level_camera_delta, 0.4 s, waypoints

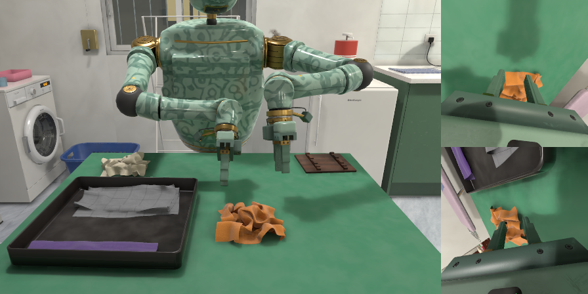R 8 413 836, -5 73 -68, 2 68 73, 36. L 162 373 824, 5 95 -32, 15 -32 -94, 43. Base. Camera 479, 0 36 93, 100 1 0

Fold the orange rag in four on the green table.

R512540474487497500497 L514525469536473509500 B500500500
